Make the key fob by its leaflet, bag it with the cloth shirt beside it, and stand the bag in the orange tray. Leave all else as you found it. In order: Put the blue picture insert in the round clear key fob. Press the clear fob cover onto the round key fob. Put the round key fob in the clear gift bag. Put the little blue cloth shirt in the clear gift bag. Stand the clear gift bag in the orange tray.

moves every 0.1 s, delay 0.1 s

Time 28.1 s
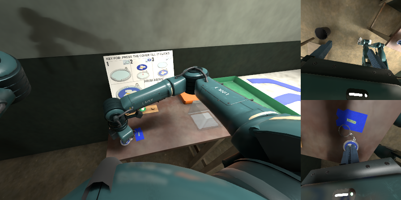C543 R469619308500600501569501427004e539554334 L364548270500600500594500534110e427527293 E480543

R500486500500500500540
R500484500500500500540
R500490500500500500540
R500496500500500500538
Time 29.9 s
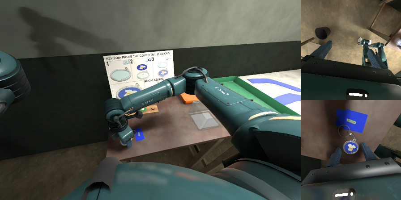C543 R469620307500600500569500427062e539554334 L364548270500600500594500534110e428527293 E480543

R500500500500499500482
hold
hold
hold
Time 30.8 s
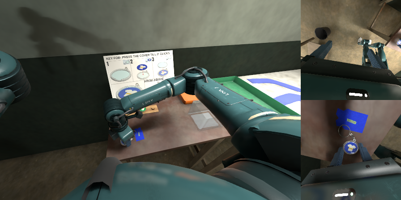C543 R469619307500600500569500428047e539554334 L364548270500600500594500534110e428527293 E480543

R520465506499494500500
R530466509499490500500
R538470511500488500500
R542472512500487500500e547480498
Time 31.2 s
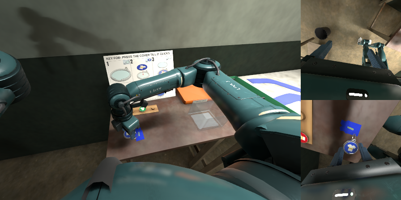C543 R477605310499600500575500434047e548546335 L364548270500600500594500534110e428527293 E480543

R542472512500487499500
R543472513500487499500
R543473513499487499500
R543473513499487500500
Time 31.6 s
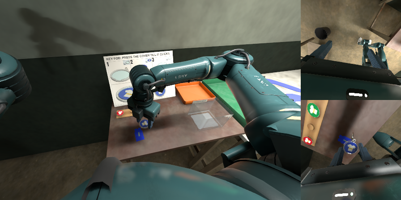C543 R495594315499600500586501449047e568540333 L364549270500600500594500534110e428527293 E480543

R544473513500487500500
R545476513500487500500
R546481514500487499500
R548488515500487499500
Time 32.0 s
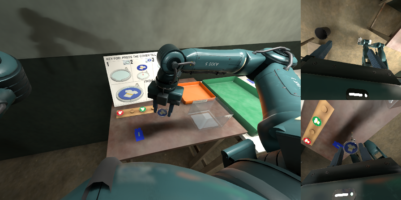C543 R513583321499600500594501467047e589537325 L364549270500600500594500534110e428527293 E480543

R550493515500487499500
R551497515500487500500
R551500515500487500500
R551500515500487499500
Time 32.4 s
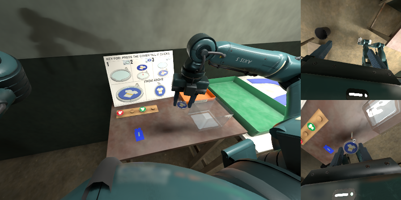C543 R532579326499600500599501483047e607539311 L364549270500600500594500534110e428527293 E480543

R550500515500487499500
R550501515501487499500
R551501516501487499500
R550500515500488500500
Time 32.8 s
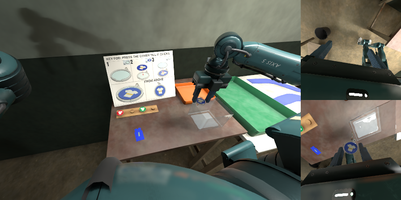C543 R556579333499600500600501504047e619542295 L364549270500600500594500534110e428527293 E480543

R546500514500489500500
R535500510500491499500
R523500507501493499500
R512500504
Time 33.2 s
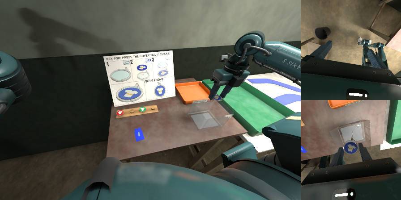C543 R574579339499600500598501520047e623543285 L364549270500600500594500534110e428527293 E480543

hold
hold
hold
hold
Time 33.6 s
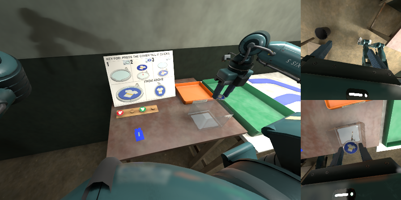C543 R577579340500600500597500523047e624543283 L364549270500600500594500534110e428527293 E480543

R500501500
R500508499
R501518499500501500500e502503496
R501531498499502500500e503504494
